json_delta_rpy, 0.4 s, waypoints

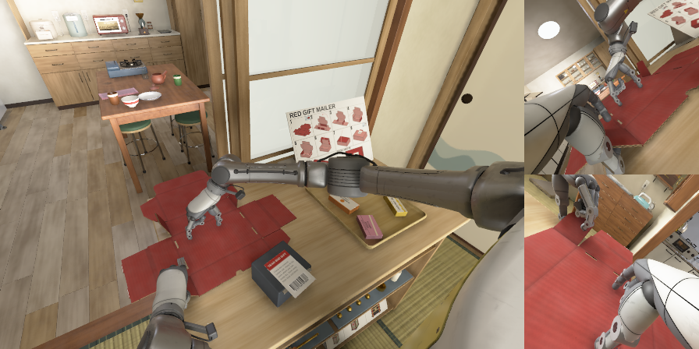R 691 93 17, 0 0 -100, 3 100 0, 58, tips 10 0 134, 17 102 135, 7 47 81, -11 43 72. L 539 214 29, 48 -17 -86, -81 29 -51, 25, tips 15 -22 122, 17 -79 124, 6 -47 81, -11 -43 72. Base. Camera 130 242 667, 66 -44 -60, -55 -84 1

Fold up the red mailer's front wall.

{"right": {"position": {"x": -2.3, "y": -1.7, "z": -9.0}, "rotation": {"roll": 0.4, "pitch": 0.3, "yaw": 0.2}, "grip": 0.40, "thumb": {"thumb_x": 1.0, "thumb_y": 5.8, "thumb_z": 1.0}, "index": {"index_x": 1.1, "index_y": -2.3, "index_z": 0.9}, "middle": {"middle_x": -0.8, "middle_y": 0.0, "middle_z": -0.2}, "ring": {"ring_x": 0.0, "ring_y": -0.2, "ring_z": -0.5}}, "left": {"position": {"x": 2.2, "y": -49.0, "z": 10.5}, "rotation": {"roll": -0.6, "pitch": -1.6, "yaw": -0.4}, "grip": 0.14, "thumb": {"thumb_x": 0.5, "thumb_y": -2.4, "thumb_z": 0.5}, "index": {"index_x": -0.2, "index_y": -0.4, "index_z": 0.2}, "middle": {"middle_x": 0.0, "middle_y": 0.0, "middle_z": 0.1}, "ring": {"ring_x": 0.8, "ring_y": 0.0, "ring_z": -0.4}}}
